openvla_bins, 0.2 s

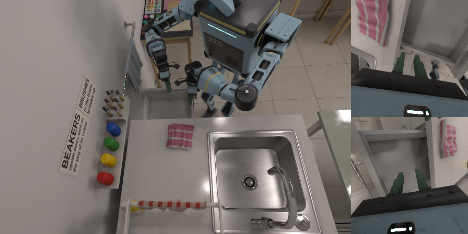R -37 -171 1223, 25 86 44, -6 47 -88, 32. L 87 -93 1157, -3 75 66, 1 -66 75, 24. Base. Camera 1975, -11 -44 -89

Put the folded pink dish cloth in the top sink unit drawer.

129 151 116 136 128 124 67 124 148 121 128 128 128 68 128 128 128
